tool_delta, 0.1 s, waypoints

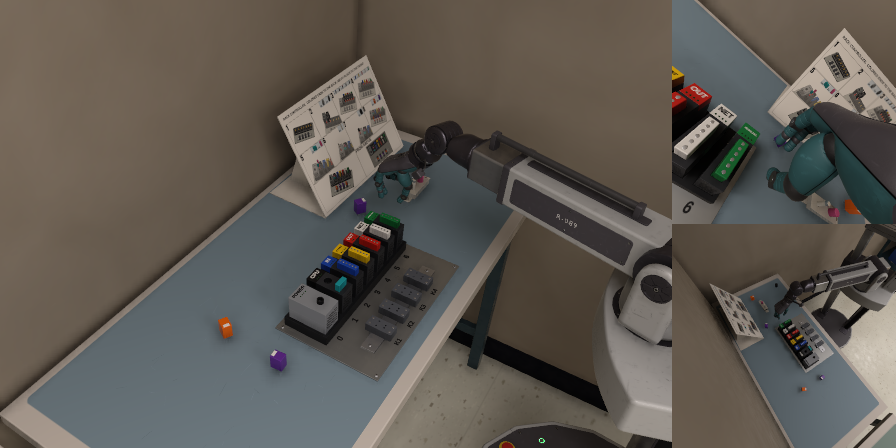R 153 1007 1288, 1 100 1, -85 1 53, 32, tips 15 24 122, 24 72 123, 6 72 123, -9 32 78, -18 32 70. Base. Camera 1142, 1 65 76, 100 -1 0

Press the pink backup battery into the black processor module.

R463502497500497495500t500501500i500500500m500500500r500500499l500500501 B500500500
